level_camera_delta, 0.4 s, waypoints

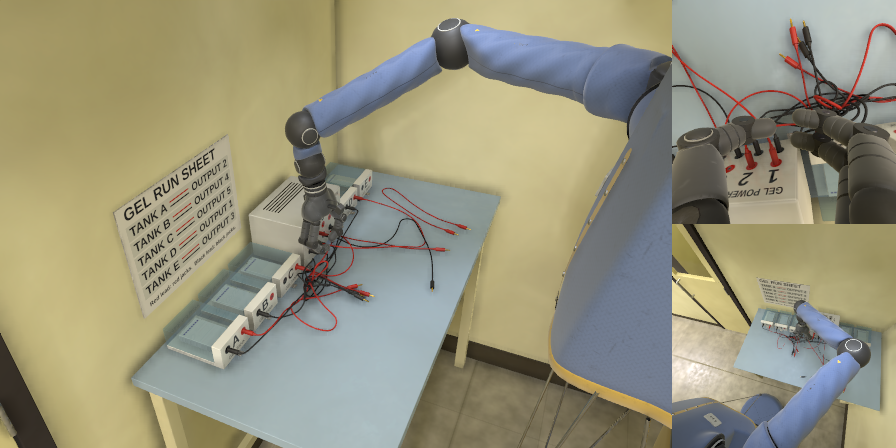R -42 902 1252, 14 99 3, -66 11 -74, 17, tips 0 -21 159, 15 19 160, -15 19 160. Base. Camera 1016, -1 55 83, 100 2 0

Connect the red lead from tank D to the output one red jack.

R522514456483568487501t500500499i500500500m500501500
